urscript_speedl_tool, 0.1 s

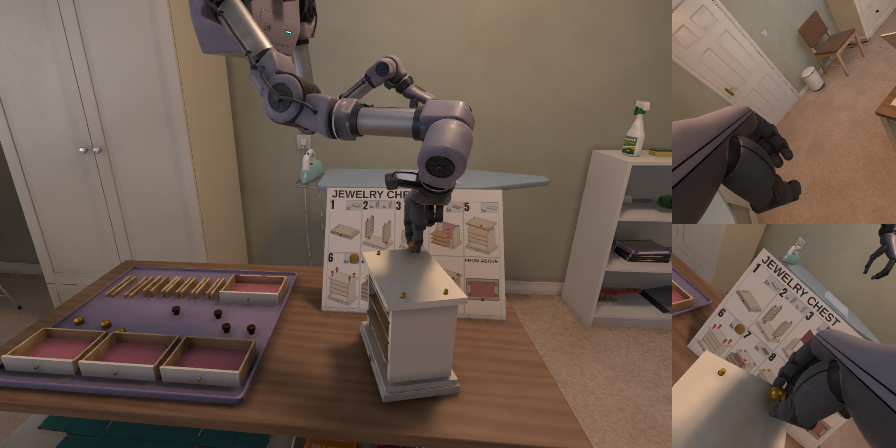R 150 295 687, 0 100 0, 0 0 100, 11, tips 15 32 125, 22 60 126, 5 54 125, -12 43 56, -28 40 51. L 292 138 1289, 12 99 3, -92 10 39, 25, tips 15 -27 124, 22 -67 125, 5 -66 125, -13 -67 122, -32 -68 110. Base. Camera 1329, -1 35 94, 100 2 0

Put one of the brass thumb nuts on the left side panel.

speedl(in_tool([0.000, 0.000, 0.000, 0.00, 0.00, 0.00]), a=5) # right
rq_move(254) # right
set_thumb([-0.002, 0.018, -0.007]) # right
set_index([0.000, 0.000, 0.000]) # right
set_middle([0.000, 0.000, 0.000]) # right
set_ring([0.000, 0.000, 0.000]) # right
set_little([0.000, 0.000, 0.000]) # right
speedl(in_tool([0.000, 0.000, 0.000, 0.00, 0.00, 0.00]), a=5) # left
rq_move(189) # left
set_thumb([0.000, 0.000, 0.000]) # left
set_index([0.000, 0.000, 0.000]) # left
set_middle([0.000, 0.000, 0.000]) # left
set_ring([0.000, 0.000, 0.000]) # left
set_little([0.000, 0.000, 0.000]) # left
set_base([0.000, 0.000, 0.00])
